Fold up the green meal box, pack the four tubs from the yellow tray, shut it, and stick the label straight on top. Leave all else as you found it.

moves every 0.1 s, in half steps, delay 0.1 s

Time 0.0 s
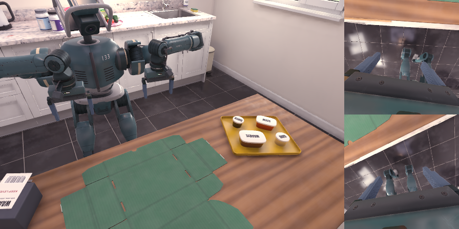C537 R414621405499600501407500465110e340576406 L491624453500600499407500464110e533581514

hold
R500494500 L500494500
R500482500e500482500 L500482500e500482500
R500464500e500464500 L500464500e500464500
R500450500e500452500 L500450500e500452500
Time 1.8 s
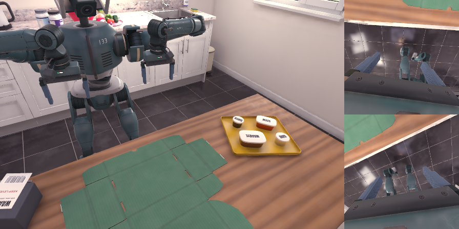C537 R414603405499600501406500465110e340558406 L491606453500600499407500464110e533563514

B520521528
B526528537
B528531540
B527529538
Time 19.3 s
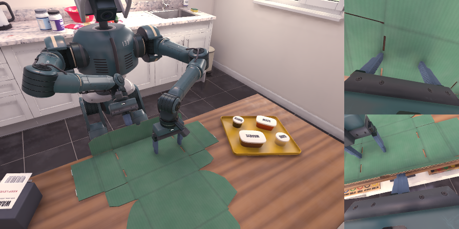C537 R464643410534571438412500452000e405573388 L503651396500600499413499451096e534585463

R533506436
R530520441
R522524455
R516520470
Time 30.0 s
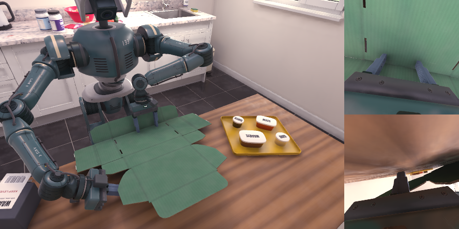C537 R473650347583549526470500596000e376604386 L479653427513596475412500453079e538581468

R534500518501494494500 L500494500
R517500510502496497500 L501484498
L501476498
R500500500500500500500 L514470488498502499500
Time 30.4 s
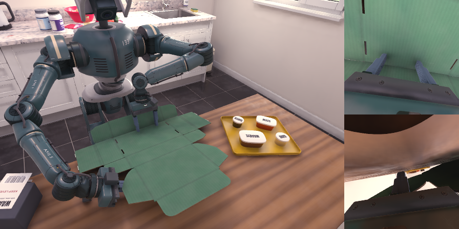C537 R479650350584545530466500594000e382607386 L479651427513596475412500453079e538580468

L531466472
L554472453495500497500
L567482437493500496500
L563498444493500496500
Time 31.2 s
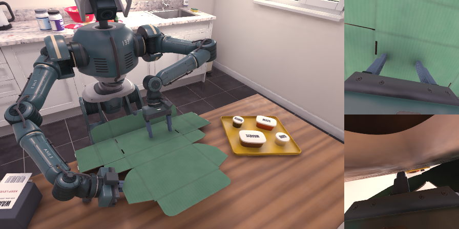C537 R479650350584545530466500594000e382607386 L495648412516594470411500454079e543578474

L499530502
L499530502
L498530503
hold
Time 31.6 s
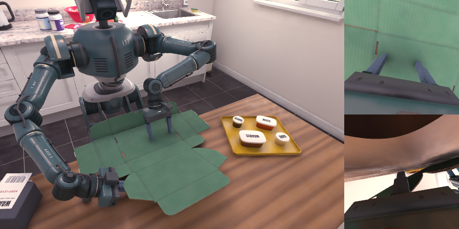C537 R479650351584545530466500594000e382607386 L495650412516594468411500454079e543580474

hold
R501488505502496497500
R504470514504492493500
R500448528506486485500 L498526503503500499500
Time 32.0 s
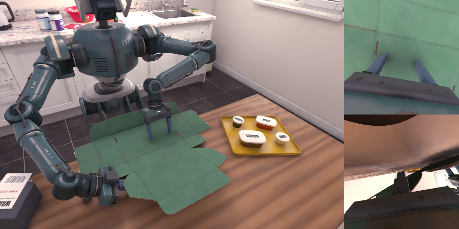C537 R479648351584544532465500594000e382607386 L495650412516593468411500454079e543580474

R494428541509484480500 L498526503501498498500
R485422554511482477500 L498526503499498497500
R476424560511484477500e444494500 L498526503498498496500
R468434567511488481500 L498526503498496496500e497508494
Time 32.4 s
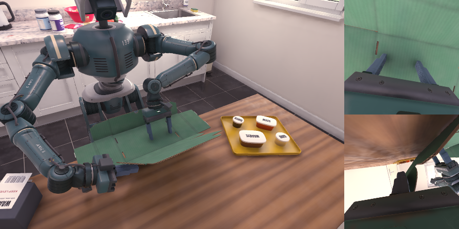C537 R476634360585530543455500589000e377606386 L495650412518592466412500453079e543580474

R462448573507492488500 L498526503498496496500
R456466579 L498526503496496495500
R453482579 L498526503495496497500
R454500577503498499500 L498526503495496497500
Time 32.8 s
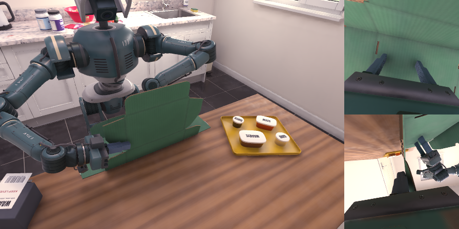C537 R468624375585522547451501587000e361605388 L495650412521589460412500452079e543580474

R459510573 L498526503498498496500
R469514556 L498526503499498497500
R480510534
R497504501 L498526503503498499500
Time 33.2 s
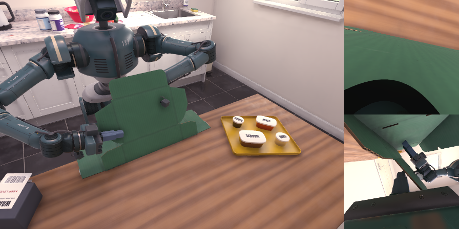C537 R461626389585521548451500587000e347605393 L495650412524587456412500452079e543580474

R512496468 L500526504504498500500
R522494427e549496476 L498526503510498503500
R521498398 L498526503515498506500
R504508379498502503500 L501524503520498509500
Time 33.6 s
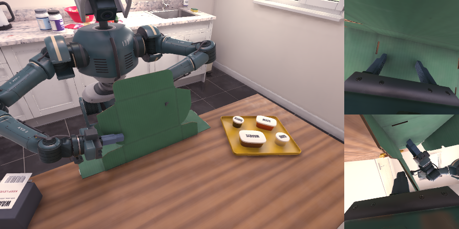C537 R463625380585520548451500587000e351605392 L495650412523587457412500452079e543580474

R482522373496506507500 L501522503523498512500
R459536376490514517500 L498522503527498514500
R447544390483518525500 L498520503527498514500
R444544414470512524500 L498520503522498510500
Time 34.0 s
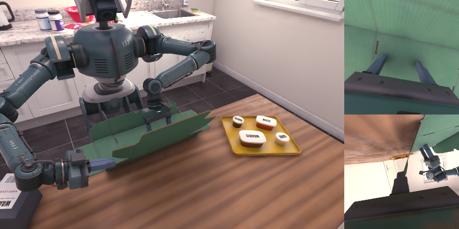C537 R458630355586530542456500590000e362604388 L495650412516594470412499452079e543580474

R455540443460496516500 L498520503515498506500
R476530474449476504500
R493524496439460497500
R502520508435450492500e522490494 L498518503
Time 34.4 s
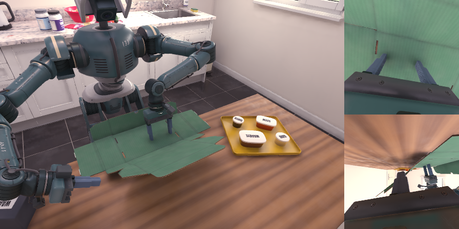C537 R450637346580548536448524582000e364601387 L495650412512597477412499452079e542580474

R502518508434448489500e520490493
R502518508435446487500
R500520507436446490500
R501520505438450491500
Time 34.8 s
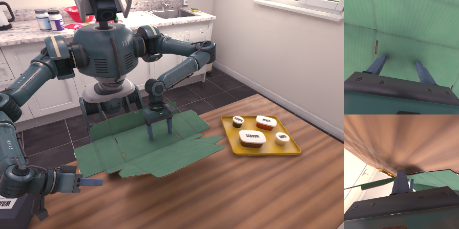C537 R450640347570560539428558538000e368600386 L495650412512597477412499452079e542580474

R502518504443454490500
R501512503456464492500
R502510501471476494500
R500506500485488498500
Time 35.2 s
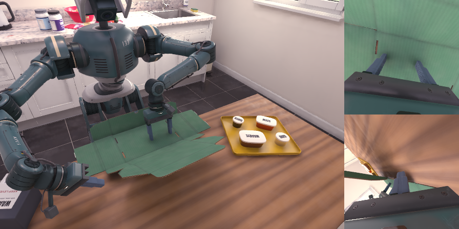C537 R450643348562570535427568492000e368599385 L495650412512597477412499452079e542580474

R500504500
hold
hold
R510504499499498502500
R521508501496496502500
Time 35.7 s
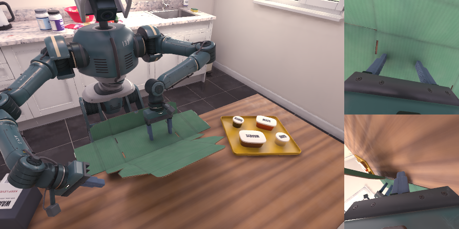C537 R450644349561571534428568487000e367599386 L495650412512597477412499452079e542580474

R535514511495494501500
R541520524496496502500
R532522540
R513516549499500502500
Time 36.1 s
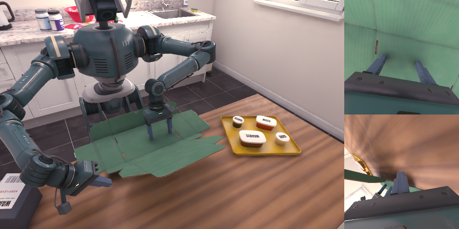C537 R456646351559573534428567483000e371600385 L495650412512597477412499452079e542580474

R490506557e449494507
R479494559
R479484559
R488480560
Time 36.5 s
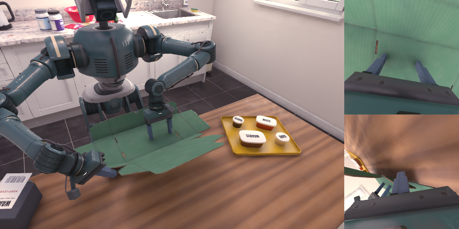C537 R456646362559573533428567482000e363599387 L495650412512597477412499452079e542580473

R504474556
R522470550
R538474546
R550482541
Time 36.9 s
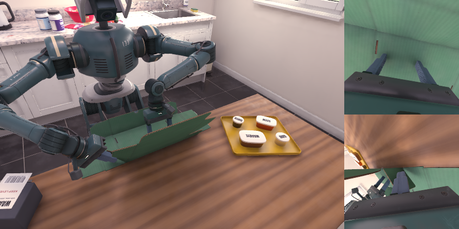C537 R456642374559574534427566482000e357597388 L495650412512597477412499452079e542580474

R557498534
R560512524
R559526514
R553534505e546508492
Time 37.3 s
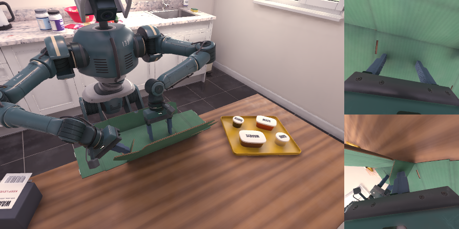C537 R467640381559573534427566482000e364597386 L495650412512597477412499452079e542580474

R538532499
R525520496
R513512498
R503504499
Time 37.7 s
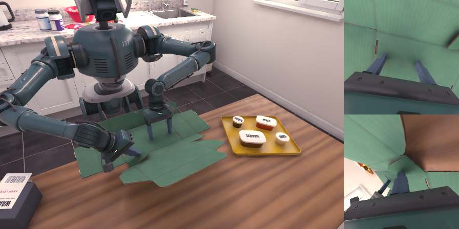C537 R475646381559573534427566482000e372599385 L495650412512597477412499452079e542580473

R488494497
R471482494
R448470486
R426466475
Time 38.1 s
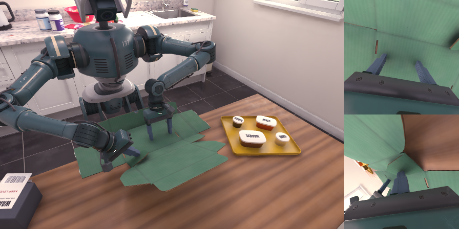C537 R473644381559573534428567482000e370598385 L495650412512597477412499452079e542580473

R411476466
R405492465
R397506486
R390512517
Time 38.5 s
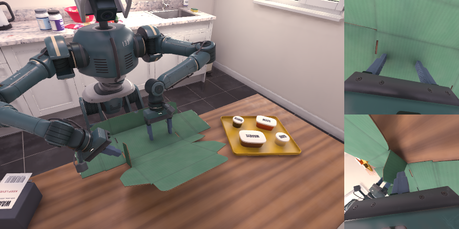C537 R456639375559573534427567482000e356596388 L495650412512597477412499452079e542580474

R389514546
R394514565
R407512587
R419512601
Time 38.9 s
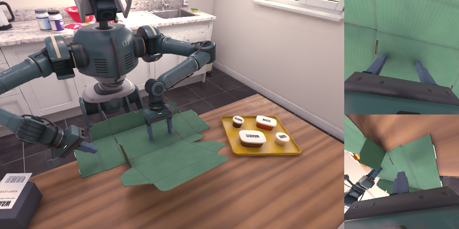C537 R433641383559573534428567482000e335595399 L495650412512597477412499452079e542580474

R432512606
R441512600
R456510579
R468508553
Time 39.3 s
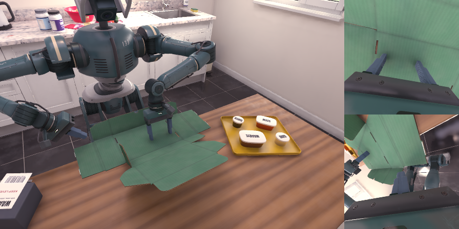C537 R418643405559573533428567482000e318589416 L495650412512597477412499452079e542580474

R486504524
hold
hold
hold
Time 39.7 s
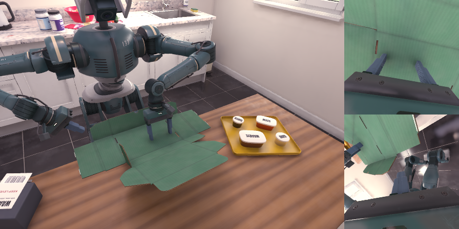C537 R414644412559573534428567482000e314587422 L495650412512597477412499452079e542580473

hold
R511504504
R525510513
R542514515
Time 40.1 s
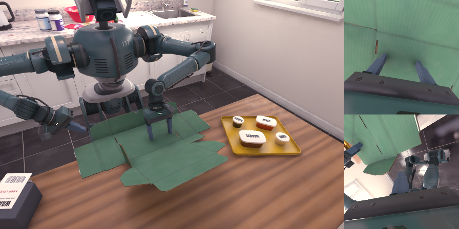C537 R415644413559573534428567482000e315587421 L495650412512597477412499452079e542580473

R552512510
R554506490
R551498469e541516450
R550492455
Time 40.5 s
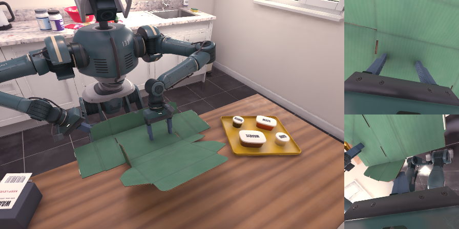C537 R425646412559573534427567482000e320592413 L495650412512597477413499452078e542580473

R556492456
R563492468 L499518502504500500503
R569492478
R569486494
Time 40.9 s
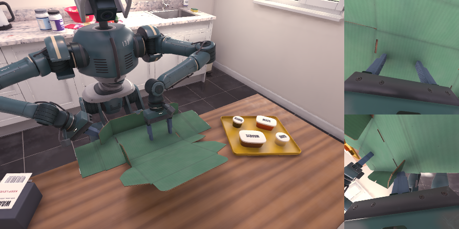C537 R436644405559573534427566482000e330594403 L495650412512597478413499451080e542580473

R564490510
R560498528
R554506539
R540514549
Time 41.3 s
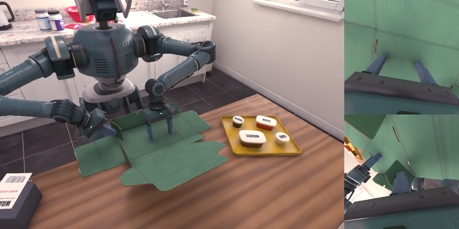C537 R449642408559573534427566482000e341597395 L495650412511597478413499451080e542580473

R528518551
R515518541
R507514527
R503508515
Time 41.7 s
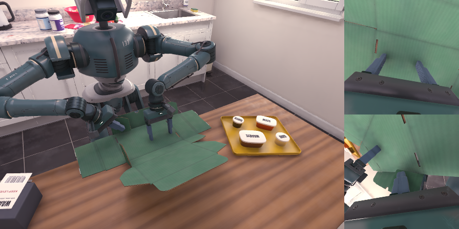C537 R454645417559573534428567482000e347599392 L495650412511597478413499451080e542580473

R501504503
R496498486e497490501
R491490472
R477482452
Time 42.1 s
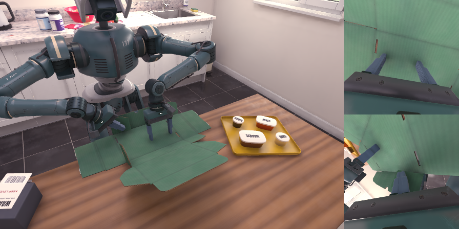C537 R454645417559573534428567482000e347599392 L495650412511597478413499451080e542580473

R459476439
R437480437
R421488444497502501500
R409496446495508501500
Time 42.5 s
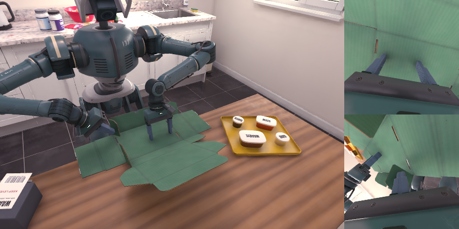C537 R444641406559573534428567482000e339596396 L495650412511597478413499451080e542580473

R402498442492514505500
R399502438490520506500
R399504438487524506500
R399508447486524504500
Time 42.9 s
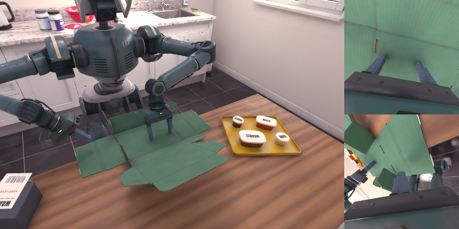C537 R423641394560577522424564487000e324591409 L495650412511597478413499451080e542580473

R403510459487524502500
R424512471492518502500
R448508481495512501500
R476506490
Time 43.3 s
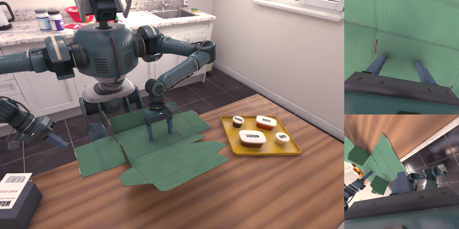C537 R405642386561579507422562493000e313585424 L495650412511597478413499451080e542580473

R493504496499502502500
hold
hold
R501512498
